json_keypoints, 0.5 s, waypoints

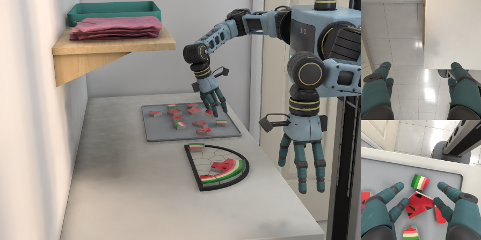R 313 -290 72, -34 -7 -94, -18 98 -1, 64, tips 19 -40 131, 19 40 131, -19 34 133, -19 -33 132. L 282 479 162, 0 0 -100, 0 -100 0, 112, tips 19 66 131, 19 -66 131, -19 -66 131, -19 66 131. Base. Camera 637 1389 602, -11 -94 -32, -99 12 -2
{"right": {"points": [354.2, -281.9, 184.7, 320.9, -331.2, 72.4, 305.9, -248.9, 71.8], "thumb": [18.6, -40.1, 131.0], "index": [18.6, 39.7, 131.0], "middle": [-18.6, 34.5, 132.7], "ring": [-18.6, -33.1, 132.2]}, "left": {"points": [282.3, 479.2, 282.1, 282.0, 413.4, 162.1, 282.0, 545.1, 162.2], "thumb": [18.6, 66.1, 131.0], "index": [18.6, -66.1, 131.0], "middle": [-18.6, -66.1, 131.0], "ring": [-18.6, 66.1, 131.0]}, "base": [0.0, 0.0, 0.000]}

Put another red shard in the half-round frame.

{"right": {"points": [364.0, -98.1, 184.9, 382.9, -153.9, 72.3, 308.0, -116.0, 72.2], "thumb": [18.6, -40.3, 131.0], "index": [18.6, 40.0, 131.0], "middle": [-18.6, 18.4, 130.5], "ring": [-18.6, -16.1, 129.0]}, "left": {"points": [281.8, 479.8, 281.8, 281.7, 413.9, 161.9, 281.6, 545.6, 161.8]}, "base": [-0.1, 0.0, 0.000]}
